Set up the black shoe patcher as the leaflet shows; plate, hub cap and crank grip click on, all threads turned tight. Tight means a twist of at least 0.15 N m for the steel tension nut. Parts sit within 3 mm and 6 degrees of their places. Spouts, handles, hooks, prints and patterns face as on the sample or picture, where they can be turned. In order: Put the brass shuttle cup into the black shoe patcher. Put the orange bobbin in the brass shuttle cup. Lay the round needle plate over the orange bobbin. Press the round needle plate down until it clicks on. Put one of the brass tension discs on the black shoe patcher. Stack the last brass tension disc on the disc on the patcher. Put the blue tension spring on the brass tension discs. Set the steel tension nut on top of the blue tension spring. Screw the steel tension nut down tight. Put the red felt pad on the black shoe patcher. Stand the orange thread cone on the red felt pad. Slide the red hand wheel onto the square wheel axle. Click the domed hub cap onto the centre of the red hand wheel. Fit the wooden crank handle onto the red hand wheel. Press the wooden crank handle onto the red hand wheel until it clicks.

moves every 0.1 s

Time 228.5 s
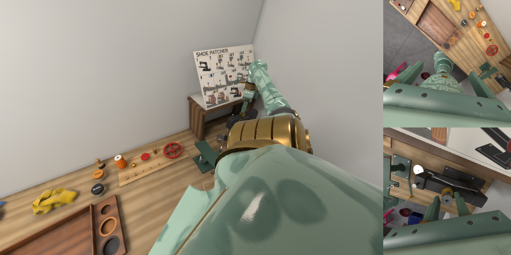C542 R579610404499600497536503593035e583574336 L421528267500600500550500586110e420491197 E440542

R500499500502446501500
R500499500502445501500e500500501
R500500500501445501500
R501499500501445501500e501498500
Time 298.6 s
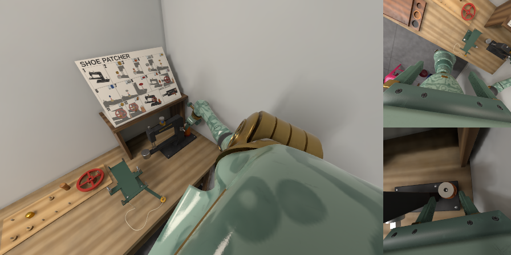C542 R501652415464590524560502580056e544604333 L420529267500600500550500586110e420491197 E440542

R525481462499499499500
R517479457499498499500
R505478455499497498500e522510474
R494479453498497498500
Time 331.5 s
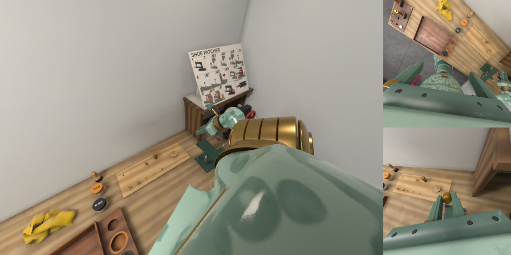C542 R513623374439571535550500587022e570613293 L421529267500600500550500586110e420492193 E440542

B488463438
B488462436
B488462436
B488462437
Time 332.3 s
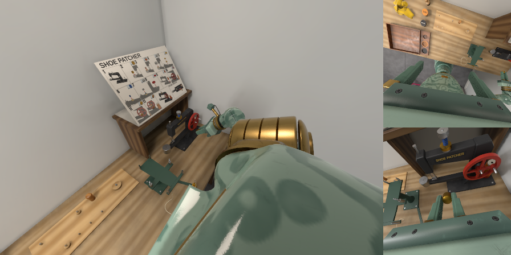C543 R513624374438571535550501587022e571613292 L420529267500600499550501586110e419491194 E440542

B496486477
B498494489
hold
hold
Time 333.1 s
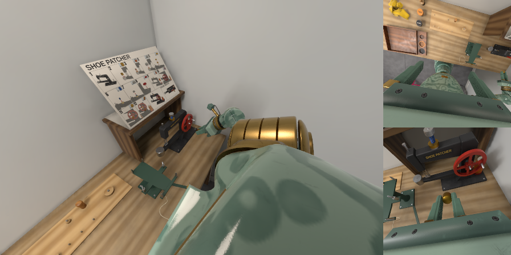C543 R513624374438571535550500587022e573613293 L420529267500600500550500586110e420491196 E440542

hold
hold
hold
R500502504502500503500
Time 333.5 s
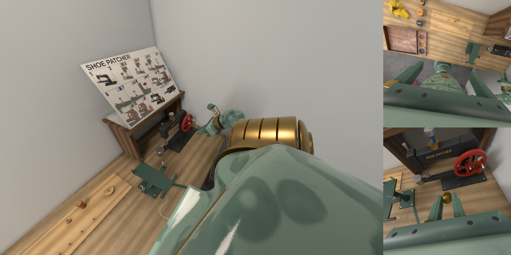C542 R513624374438570535550500587022e573613293 L420529267500600500550500586110e420492197 E440542

R500504509504500506500
R501506514505500509500
R501508518507501512500
R501509520508501513500
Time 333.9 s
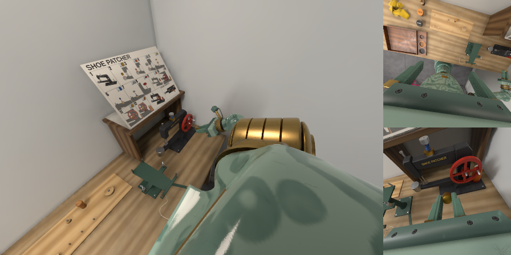C542 R513627381428556541550501587022e567616290 L420529267500600500550500586110e420491197 E440542

R501509520508500514500
R501509520508500514500e476509503
R501509521509501514500
R501510521509501514500
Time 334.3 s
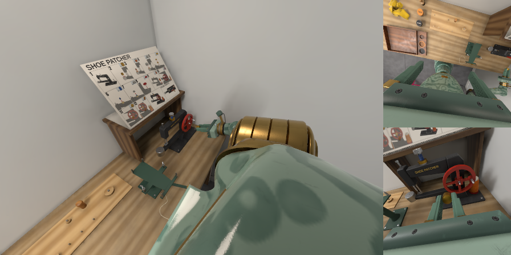C542 R513631391418534546549501587022e557620292 L420529267500600500550500586110e420491197 E440542

R502510520508500513500
R500509521508500513500
R497508522508501514500
R489507525507501513500
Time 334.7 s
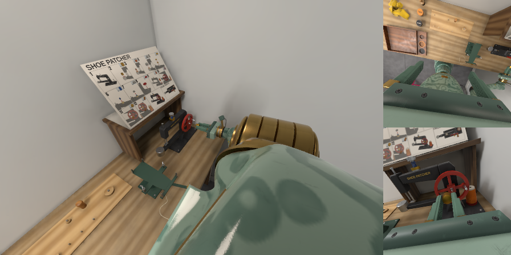C542 R512635400413509549549501587022e549620301 L420529267500600500550500586110e420491197 E440542

R482507526506501510500
R481504520504500505500
R484502512501500502500
R491500505
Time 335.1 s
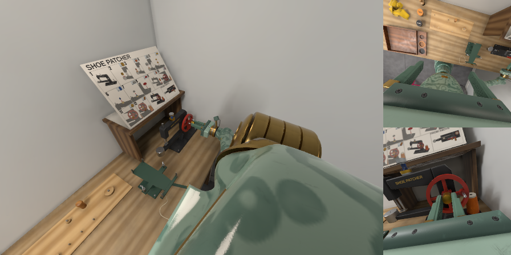C543 R505636408413500549549500587022e541618311 L420529267500600500550500586110e420491196 E440542

hold
hold
hold
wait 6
R500501500
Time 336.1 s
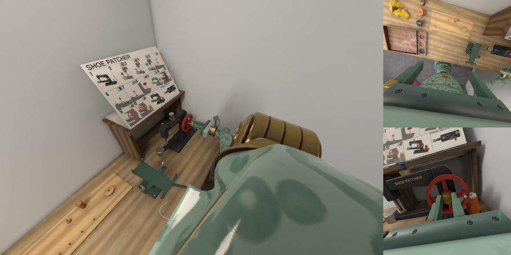C542 R504636408413500549549500587022e541618312 L420529267500600500550500586110e420491197 E440542

R500503500501500500500
R499504500
R499505500501500500500
R499505500501499499500
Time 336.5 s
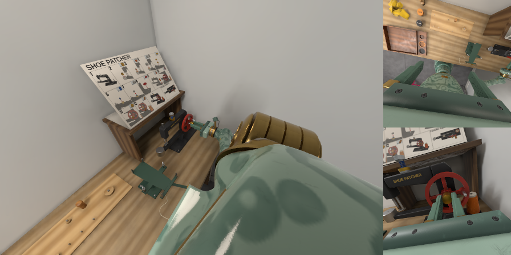C542 R504638408413499549549499587022e540617313 L420529267500600500550500586110e420491197 E440542

R498503501
R496501502501500500500
R496500502
R496500502
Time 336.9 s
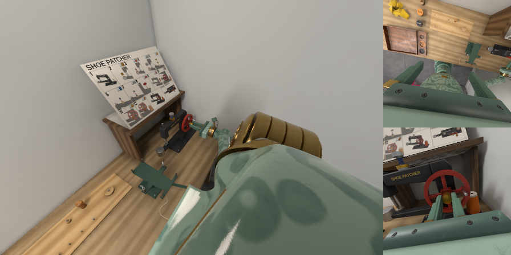C542 R503639409413499548548498587022e540617314 L420529267500600500550500586110e420491197 E440542

R495499503
R495499503
R496499502
R496499502
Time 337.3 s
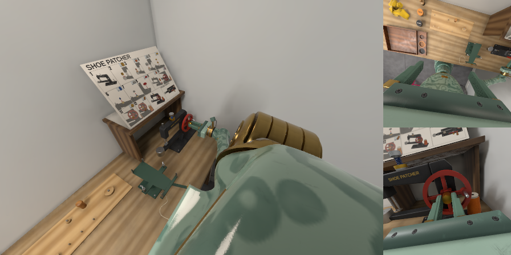C542 R501639410413499548548498587022e538616315 L420529267500600500550500586110e420491197 E440542

R496499503
R494499504
R493499504
R500500500
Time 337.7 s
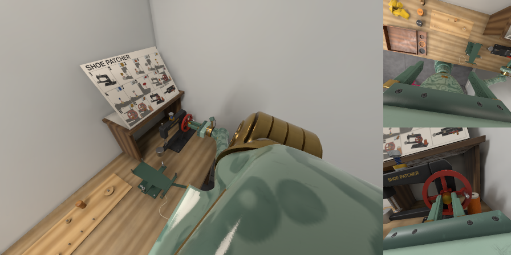C542 R500639411412500548548498588022e538616316 L420529267500600500550500586110e420491197 E440542

hold
hold
hold
hold
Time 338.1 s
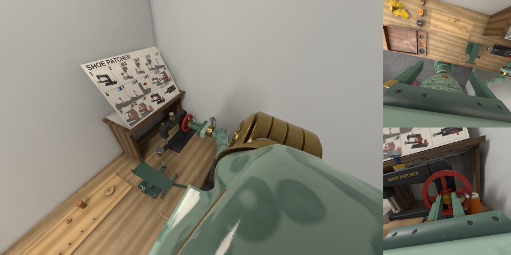C542 R500639410412499548548498587022e538616316 L420529267500600500550500586110e420491197 E440542

hold
R499500500500500500511
hold
R500499500
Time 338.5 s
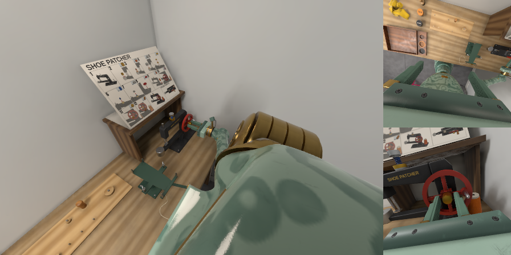C542 R500640410412499548548498588033e538616316 L420529267500600500550500586110e420491197 E440542

hold
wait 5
R501500500
hold
hold
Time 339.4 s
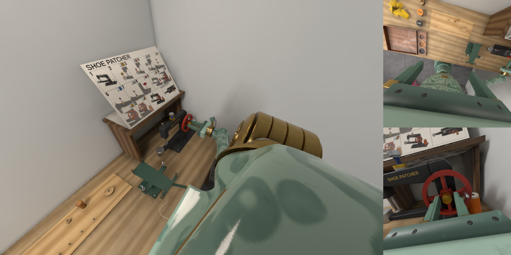C542 R500640410412499548548498587033e538616316 L420529267500600500550500586110e420491197 E440542

hold
R511499493
R522499486
R527498478498500496500
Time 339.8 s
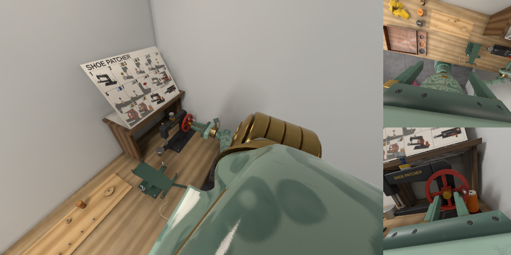C543 R507639406413501548548498587033e541617312 L420529267500600500550500586110e420491197 E440542

R525496472495500492500
R512494472493500489500
R498493475492500486500
R491493477491500485500
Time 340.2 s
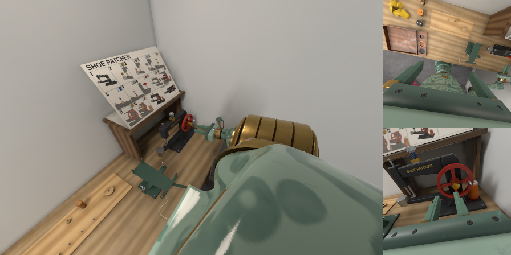C542 R510637395415523548549499587033e550621297 L420529267500600500550500586110e420491197 E440542

R490492477491500485500e513501479
R491492477491500485500e513499484
R491492476491500485500e515497489
R491492476491499485500e515496494
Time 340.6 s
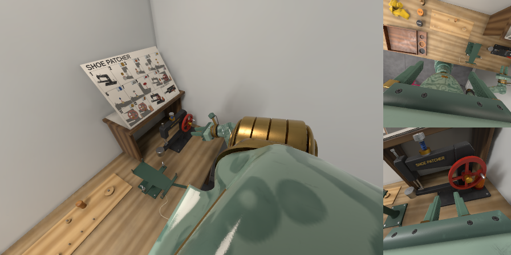C542 R506634384424549543549499587033e556620289 L420529267500600500550500586110e420491197 E440542

R491493476491499485500
R491493477490500485500
R491492476490500485500
R492492476490499485500e514492517
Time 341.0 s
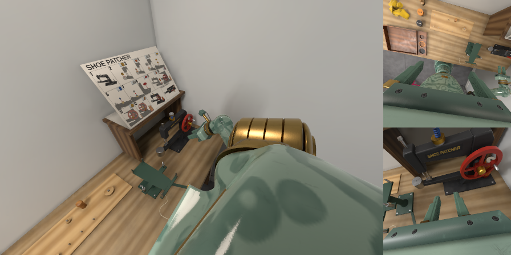C542 R502631373439571535550499587033e563618291 L420529267500600500550500586110e420491197 E440542

R492492476490499484500e513491523
R492492475490500484500e514488529
R492492475490500485500e513484534
R493492477490500486500e511481538
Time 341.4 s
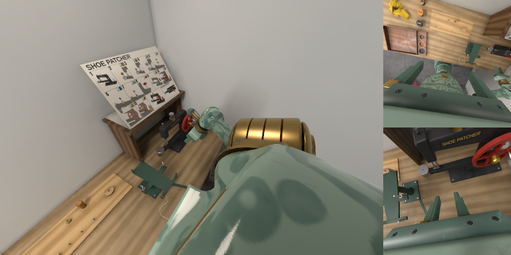C542 R499627363458587525550499586033e569613302 L420529267500600500550500586110e420491197 E440542

R495492479491500487500e509479539
R496494485493499490500e506482532
R497496491495499494500
R499498495
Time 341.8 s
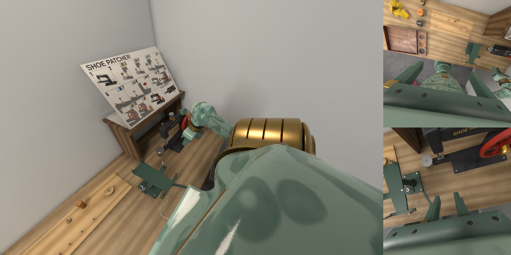C542 R498625357470594518550500586033e571606315 L420529267500600500550500586110e420491197 E440542

R500499498
R500500500500500500500
R500500500
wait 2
B500500505
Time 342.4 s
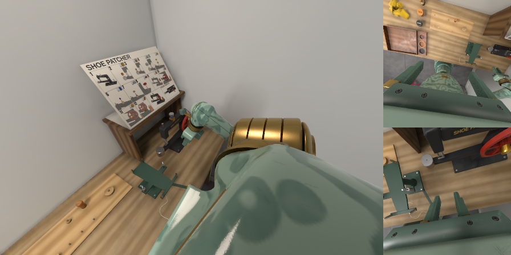C542 R498625357470594517550500586033e572605316 L420529267500600500550500586110e420492197 E440542

B500499516
B500498528
B499497538
B499497547
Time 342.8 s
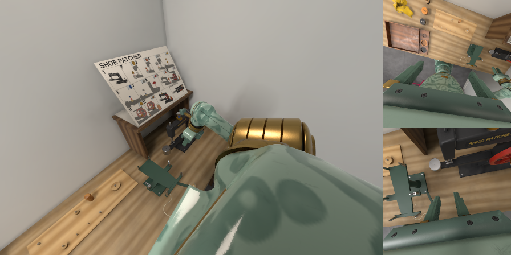C543 R498626357470594517550500586033e572605316 L420529267500600500550500586110e420491197 E440542

B500496556
B500495564
B499495570
R500499500 B499495574
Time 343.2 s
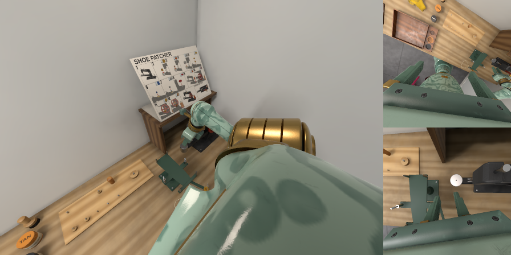C543 R498626357470594517550500586033e572605316 L420529267500600500550500586110e420491196 E440542

B500495576
B500495577
B500495576
B500495573
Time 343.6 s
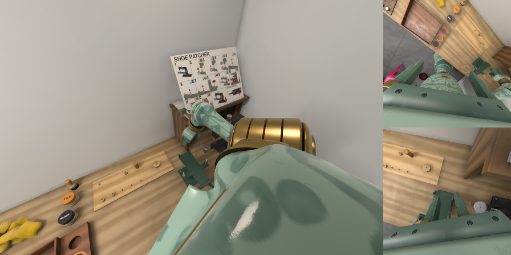C542 R498625357471594517550500586033e569605318 L420529267500600500550500586110e421492194 E440542

B499495568
B499496563
B500496555
B500497546
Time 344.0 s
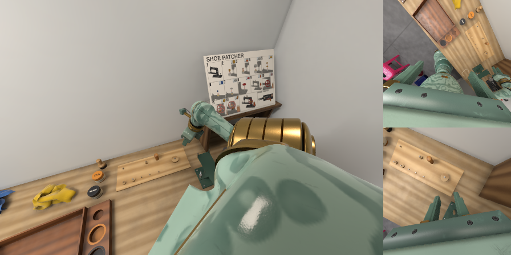C542 R498625357470594517550500586033e571605316 L420529267500600500550500586110e420492197 E440542

B500497537
B500498526
B499499515
hold
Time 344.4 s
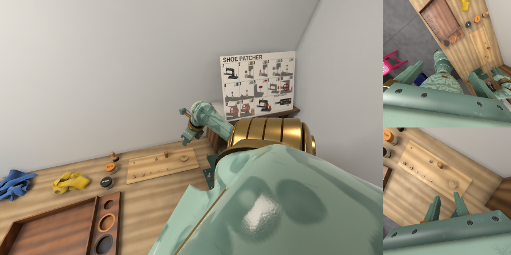C542 R498625357471594517550500586033e572605316 L420529267500600500550500586110e420492197 E440542

hold
hold
hold
hold
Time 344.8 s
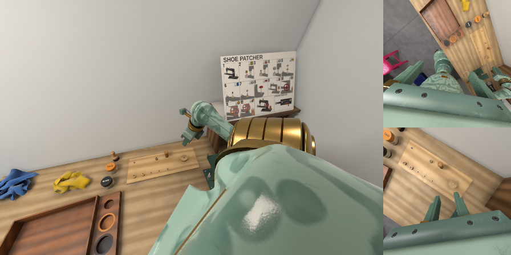C542 R498625357470594517550500586033e572605316 L420529267500600500550500586110e420492197 E440542

hold
R492505503499500498503
R483512507497500495500
R474518512496500493500e473498527
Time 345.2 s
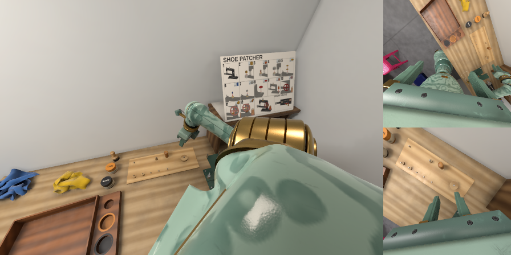C542 R493629359475596514550500586036e568604321 L420529267500600500550500586110e420491197 E440542

R468522515495500492500e462500527
R465524515494500491500e455500525
R464525515494501490500e450500520
R464525515495501491500e446502513
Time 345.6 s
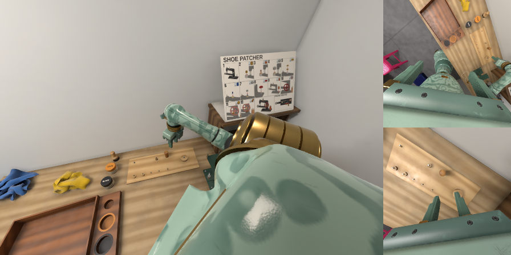C542 R478640367490599506551500586036e549604332 L420529267500600500550500586110e420491197 E440542

R465527514495500492500
R471532511496500493500
R479535508497500495500
R489531504
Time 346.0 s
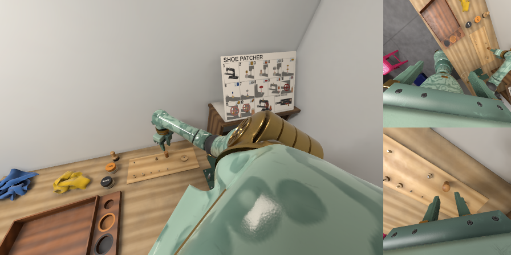C542 R467655371501600499552500586036e529605333 L420529267500600500550500586110e420491197 E440542

R496522501
R500512499
hold
hold
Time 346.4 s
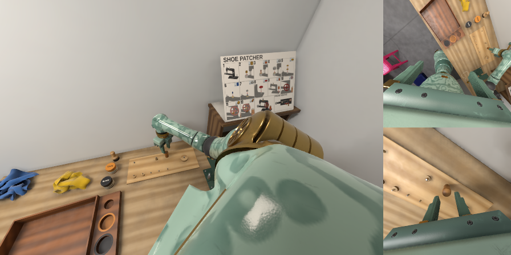C542 R467659371500600500552500586036e527606332 L420529267500600500550500586110e420491197 E440542

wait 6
R499499500
hold
hold
R500500499
hold
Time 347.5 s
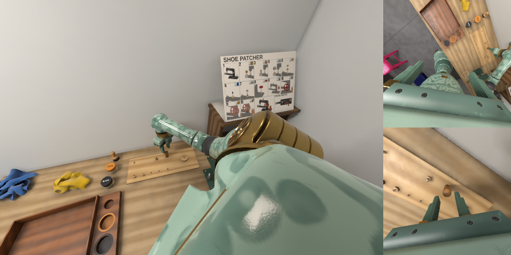C542 R466659371500600500552500586036e527606332 L420529267500600500550500586110e420491197 E440542

R500501500
R500507500
R499513500
R499516500
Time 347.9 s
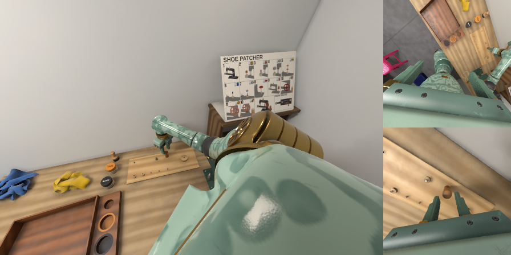C542 R466662372500600500552500586036e526606331 L420529267500600500550500586110e420491197 E440542

R500515500
R500514499
R500512499500499500500
R501507500
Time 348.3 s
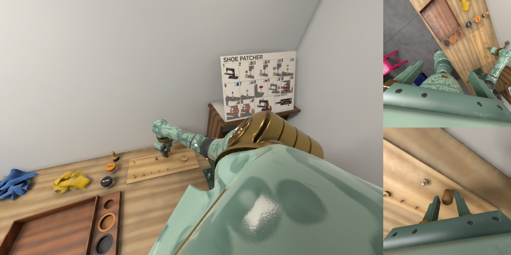C542 R466669372500600500551500586036e525607330 L420529267500600500550500586110e420491197 E440542

hold
hold
hold
R500499500500500500478
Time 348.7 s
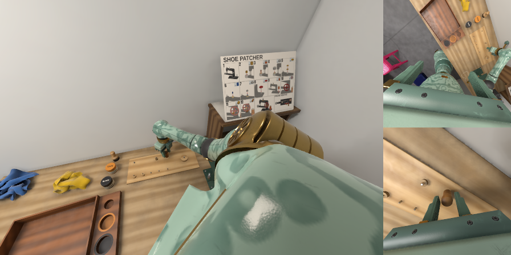C542 R466669372500600500551500586031e525607330 L420529267500600500550500586110e420491197 E440542

hold
hold
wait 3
R500487500
R501474499
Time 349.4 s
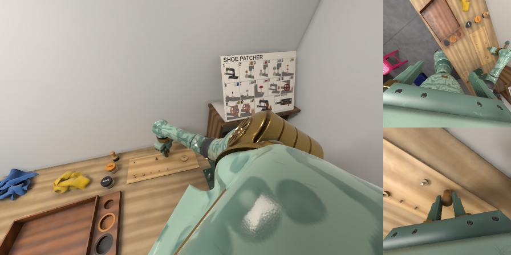C542 R466667372500600500551500586024e525606330 L420529267500600500550500586110e420491197 E440542

R504462499502500502500
R507454498503500506500
R511455497505500511500e533501500
R515462495508500514500
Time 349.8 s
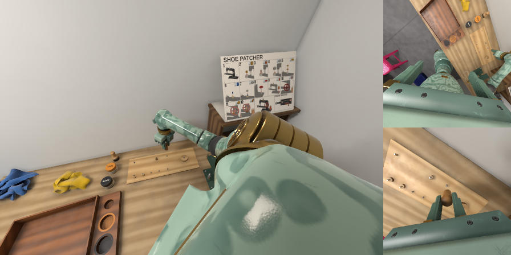C542 R469649371490599506551500586024e536606332 L420529267500600500550500586110e420491197 E440542

R516468494509500515500
R516472494509500515500
R516474495509500515500
R516474494509500516500e535506475
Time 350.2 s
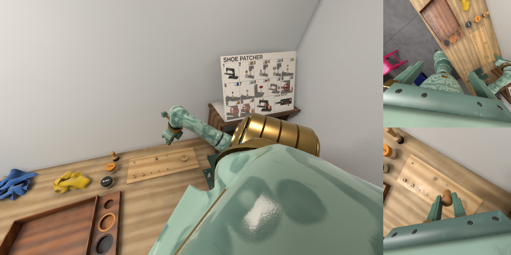C542 R475636368468593519551500586024e554607326 L420529267500600500550500586110e420491197 E440542

R517474494509500516500e532507469
R517473495509501516500e529506467
R516474495509501515500e524506467
R514477495509500513500e519506468
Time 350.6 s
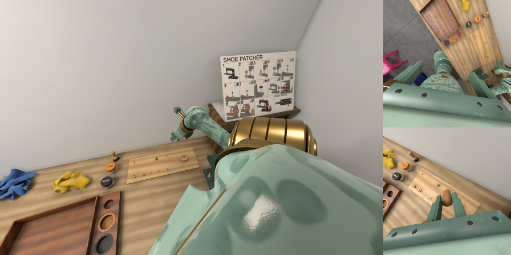C542 R482624365447579530551501586024e567610312 L420529267500600500550500586110e420492197 E440542

R511483497507500510500
R507489499504500506500
R503495499502500503500
hold
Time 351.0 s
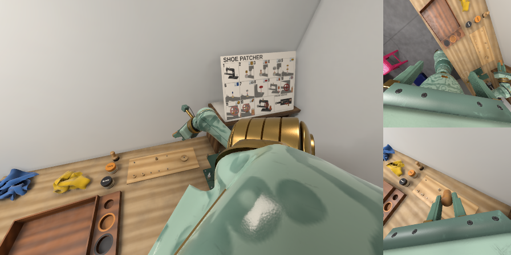C542 R485619364439571535550500586024e571611305 L420529267500600500550500586110e420491197 E440542

hold
R500499500
hold
B492500493
B478499482
